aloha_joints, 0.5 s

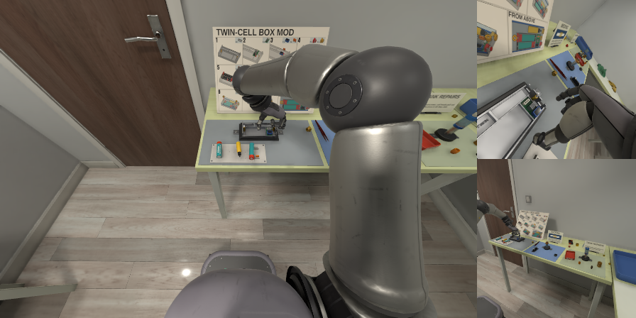R joints 138 -2 25 79 -50 -81 126, 539 -110 63, 0 0 -100, 6 -100 0, 49, tips 13 -3 103, 13 81 105, 6 37 62, -8 33 55. Torso joints 595. Base. Camera 125 0 455, 58 1 -82, 1 -100 0
[2.401, -0.042, 0.433, 1.379, -0.878, -1.416, 2.200, 0.60, 0.013, -0.003, 0.103, 0.013, 0.081, 0.105, 0.006, 0.037, 0.062, -0.008, 0.033, 0.055, 0.595, 0.000, 0.000, 0.000]

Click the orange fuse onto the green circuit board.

[2.645, 0.098, 0.502, 1.910, -1.212, -1.004, 2.038, 0.22, 0.014, 0.019, 0.090, 0.014, 0.059, 0.091, 0.006, 0.037, 0.062, -0.008, 0.034, 0.055, 0.595, 0.000, 0.000, 0.000]
